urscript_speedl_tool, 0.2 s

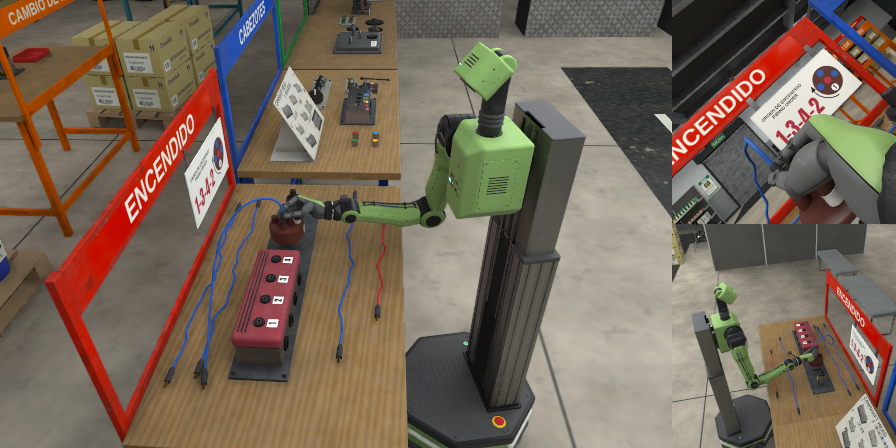R -195 970 1381, -72 3 -70, -68 -25 69, 8, tips 22 37 124, 23 60 128, 6 58 128, -12 53 122. Base. Camera 1149, -2 59 81, 100 3 0

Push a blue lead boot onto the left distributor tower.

speedl(in_tool([-0.002, 0.011, 0.012, -0.03, 0.01, 0.00]), a=5)
rq_move(255)
set_thumb([0.000, 0.000, 0.000])
set_index([0.000, 0.000, 0.000])
set_middle([0.000, 0.000, 0.000])
set_ring([0.000, 0.000, 0.000])
set_base([0.000, 0.000, 0.00])
